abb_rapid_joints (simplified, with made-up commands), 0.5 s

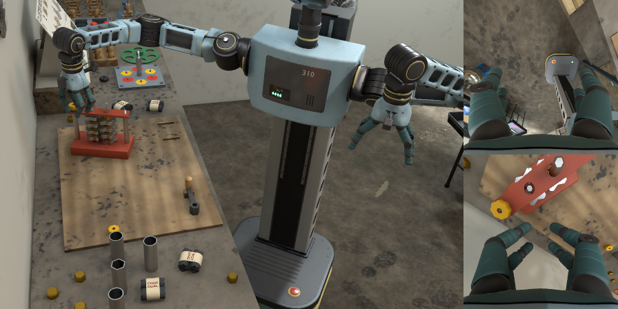R joints 59 93 -49 82 -90 100 91, 376 -598 207, 0 -1 -100, 21 98 -1, 26, tips 19 -21 131, 19 21 131, -19 20 131, -19 -21 131. L joints 139 66 -105 109 -61 112 -44, 377 293 364, 0 0 -100, 0 -100 0, 112, tips 19 66 131, 19 -66 131, -19 -66 131, -19 66 131. Torso joints 644. Base. Camera 1447 324 1051, -75 -29 -59, -40 92 6
T_ROB_R: MoveAbsJ [59.3,93.3,-49.3,81.8,-90.2,99.8,91.0], v10, fine, tool0;
T_ROB_R: g_MoveTo 26.2;
T_ROB_R: Set_thumb [18.9,-21.2,130.9];
T_ROB_R: Set_index [18.6,21.2,130.6];
T_ROB_R: Set_middle [-18.6,20.4,130.7];
T_ROB_R: Set_ring [-18.6,-20.8,130.8];
T_ROB_L: MoveAbsJ [138.7,66.3,-104.6,109.2,-61.1,111.9,-43.9], v10, fine, tool0;
T_ROB_L: g_MoveTo 111.7;
T_ROB_L: Set_thumb [18.6,66.1,131.0];
T_ROB_L: Set_index [18.6,-66.1,131.1];
T_ROB_L: Set_middle [-18.6,-66.1,131.1];
T_ROB_L: Set_ring [-18.6,66.1,131.0];
Set_torso [643.7];
Set_base [0.0,0.0,0.0];

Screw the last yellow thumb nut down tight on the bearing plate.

T_ROB_R: MoveAbsJ [59.7,75.6,-49.5,83.4,-99.0,99.8,63.9], v300, fine, tool0;
T_ROB_R: g_MoveTo 26.3;
T_ROB_R: Set_thumb [19.1,-20.4,131.0];
T_ROB_R: Set_index [18.6,21.3,130.5];
T_ROB_R: Set_middle [-18.6,20.7,130.8];
T_ROB_R: Set_ring [-18.6,-20.1,130.7];
T_ROB_L: MoveAbsJ [138.8,66.4,-104.6,109.3,-61.0,112.0,-43.9], v10, fine, tool0;
Set_base [0.1,0.1,0.0];
